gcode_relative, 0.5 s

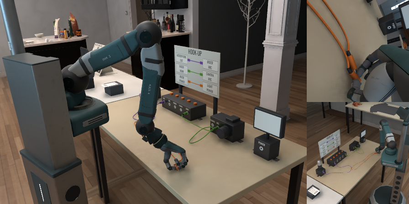R 272 -333 -1, -18 -29 -94, 84 -54 0, 1, tips 18 34 105, 19 57 108, 6 44 72. Base. Camera -491 -945 672, 68 65 -35, 67 -74 -6

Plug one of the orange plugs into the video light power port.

G91 G1 X-5.9 Y-12.0 Z1.7 A-6.1 B3.4 C5.6 S0.0
M100 (thumb) -0.4 2.1 -0.1
M100 (index) 0.0 -2.7 -0.4
M100 (middle) -0.4 0.1 -4.6
